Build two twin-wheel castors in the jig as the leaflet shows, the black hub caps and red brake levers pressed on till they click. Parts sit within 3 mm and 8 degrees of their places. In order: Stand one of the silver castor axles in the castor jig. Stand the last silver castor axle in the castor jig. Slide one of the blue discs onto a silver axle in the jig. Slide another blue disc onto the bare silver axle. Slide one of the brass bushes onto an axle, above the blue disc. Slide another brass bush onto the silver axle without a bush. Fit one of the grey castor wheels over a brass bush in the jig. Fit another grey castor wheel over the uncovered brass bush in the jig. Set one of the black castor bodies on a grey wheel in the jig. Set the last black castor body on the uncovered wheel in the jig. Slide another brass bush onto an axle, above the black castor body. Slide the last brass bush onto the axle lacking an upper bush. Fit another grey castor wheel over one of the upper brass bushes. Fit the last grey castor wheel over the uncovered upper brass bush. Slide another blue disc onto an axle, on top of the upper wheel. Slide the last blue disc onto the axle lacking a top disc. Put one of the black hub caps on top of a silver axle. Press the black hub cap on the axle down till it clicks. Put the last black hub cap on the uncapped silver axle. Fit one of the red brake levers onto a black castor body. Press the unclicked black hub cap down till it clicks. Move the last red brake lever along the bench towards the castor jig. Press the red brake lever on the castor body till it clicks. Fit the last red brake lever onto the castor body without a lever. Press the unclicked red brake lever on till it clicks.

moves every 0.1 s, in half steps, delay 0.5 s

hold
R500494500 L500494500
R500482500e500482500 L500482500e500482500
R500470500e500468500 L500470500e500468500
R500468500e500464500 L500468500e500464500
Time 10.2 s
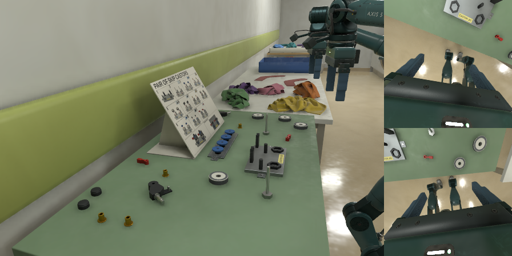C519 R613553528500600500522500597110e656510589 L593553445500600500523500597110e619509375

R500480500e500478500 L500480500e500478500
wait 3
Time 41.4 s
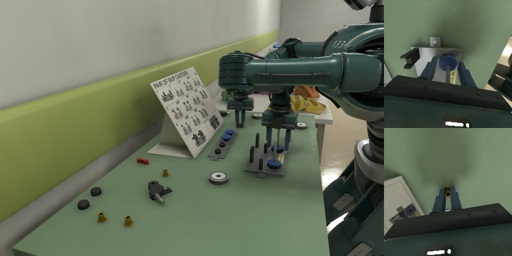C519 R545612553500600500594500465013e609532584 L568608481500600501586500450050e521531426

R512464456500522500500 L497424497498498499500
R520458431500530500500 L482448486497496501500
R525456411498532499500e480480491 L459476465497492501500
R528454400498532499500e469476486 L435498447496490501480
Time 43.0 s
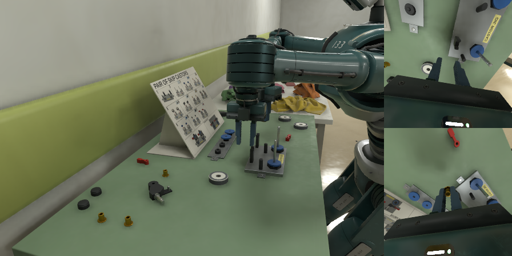C519 R561588502499600500559501419013e588521571 L531592453499600496593499463030e522522382

R501502496500506500500 L410514429496492501500
L408516428496494501500
L408516428497494501500e506506489
L408514428497492503500e501502498
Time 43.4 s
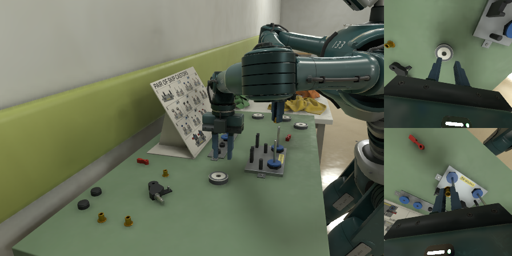C519 R566583483500600501539501408013e575516557 L512596438498600493595499467030e527524369

L408512428497492503500
L409512430497494501500
L409510430497494501500
L411508431497494501500
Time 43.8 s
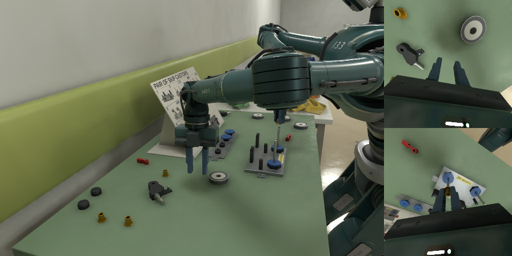C519 R567583481500600500533501406013e574516555 L493599423498600491596499472030e530526364

L414504434497494503500
L429502447497496501500
L450500465497496501500
L470500482
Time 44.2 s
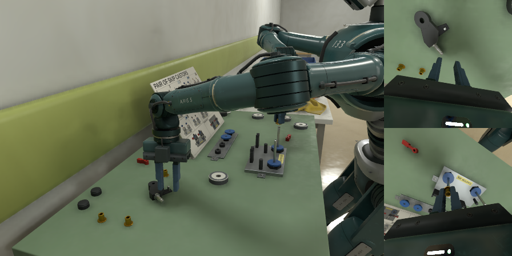C519 R567583481500600501534501406013e573516555 L474602408498599489597500477030e529528365

hold
hold
hold
hold
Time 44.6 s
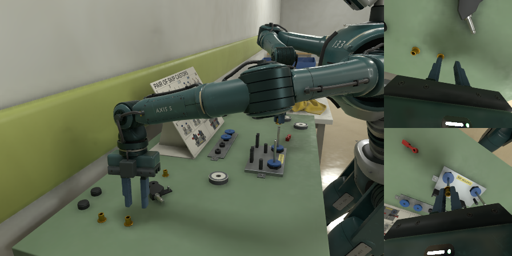C519 R567583481500600501534501406013e573516555 L457603394498599487598499481030e525531372

L500500500
hold
hold
R500506500 L497508503
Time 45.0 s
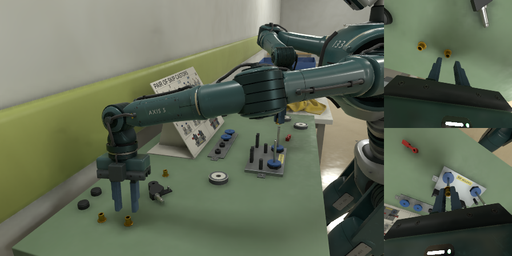C519 R567583481500600500534501406013e573516555 L453603392498599486598500482030e524532375

R500514500499500497500 L496518505
R500518500 L496532505e495510515
R500520500 L497540503
R502532501 L499536502
R502548501 L500526500
R502566501 L500514500
R500576500 L499504502500500500470
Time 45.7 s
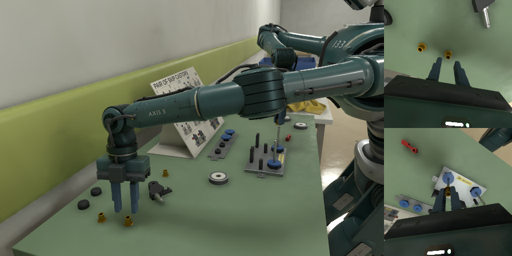C519 R567584481500600500534500406013e573517555 L453605392498599486598500482030e523533376

R500564500
R500542500 L500500500
R500518500
R500506500
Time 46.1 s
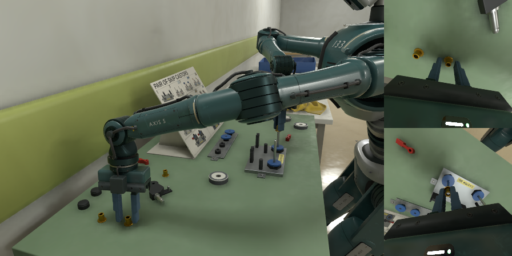C519 R567591481501600500534500406013e572521554 L452612392498599486598500482030e523536379

hold
hold
hold
R500500500500500500513
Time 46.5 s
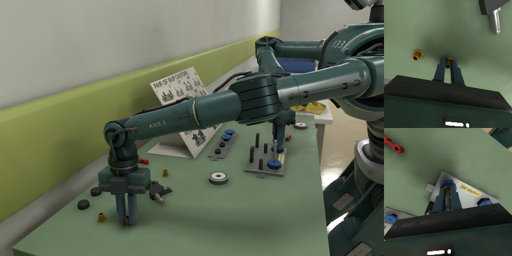C519 R567604481501600500533500406013e571529553 L452613393498599486598500482013e523537379

hold
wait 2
R500492500 L500496500
R500480500 L502488501500496500500
R500456500 L518478510500488500500
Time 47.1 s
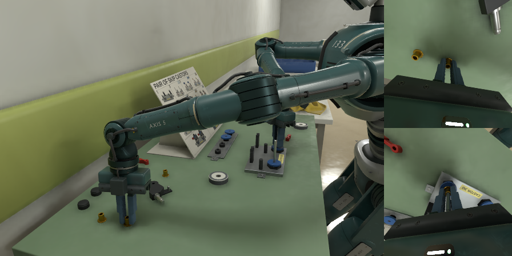C519 R567605481501600500533500406019e571529553 L452613392498599486598500482012e523537379

R501430498e507452504 L544472525500480500500
R498420499 L571470540500474500500
R495430503e510470503 L589470550500470500500e524464447
R491450522501502498500e520472521 L598472555500472500500e523468455
